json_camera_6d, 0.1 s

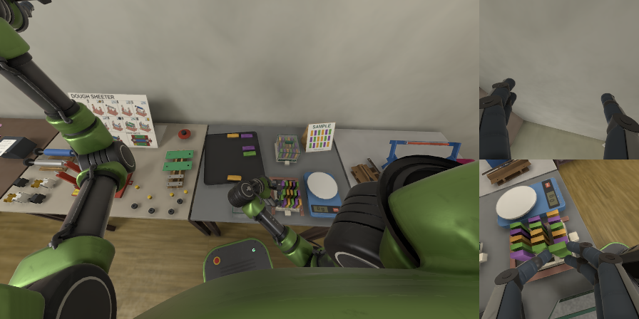R 173 167 706, 67 48 56, -25 86 -45, 20, tips 0 -20 145, 12 20 147, -12 15 146. L -499 -397 321, -39 -89 24, -22 34 91, 126, tips 0 75 145, 12 -74 147, -12 -74 147. Base. Head -14 57. Camera 781, 0 -54 -84
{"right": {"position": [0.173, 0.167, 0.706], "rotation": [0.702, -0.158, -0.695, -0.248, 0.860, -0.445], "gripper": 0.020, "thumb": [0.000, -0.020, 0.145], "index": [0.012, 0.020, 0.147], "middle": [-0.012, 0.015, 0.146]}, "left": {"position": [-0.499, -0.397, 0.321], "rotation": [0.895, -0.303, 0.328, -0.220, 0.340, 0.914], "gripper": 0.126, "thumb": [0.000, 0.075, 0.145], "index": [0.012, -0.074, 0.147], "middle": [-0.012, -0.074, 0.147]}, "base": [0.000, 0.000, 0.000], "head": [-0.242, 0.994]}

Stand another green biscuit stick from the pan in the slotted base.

{"right": {"position": [0.172, 0.171, 0.711], "rotation": [0.699, -0.141, -0.701, -0.256, 0.866, -0.430], "gripper": 0.005, "thumb": [0.000, -0.017, 0.145], "index": [0.012, 0.014, 0.145], "middle": [-0.012, 0.015, 0.146]}, "left": {"position": [-0.499, -0.397, 0.321], "rotation": [0.895, -0.303, 0.327, -0.219, 0.340, 0.915], "gripper": 0.126, "thumb": [0.000, 0.075, 0.145], "index": [0.012, -0.074, 0.147], "middle": [-0.012, -0.074, 0.147]}, "base": [0.000, 0.000, 0.000], "head": [-0.240, 0.994]}
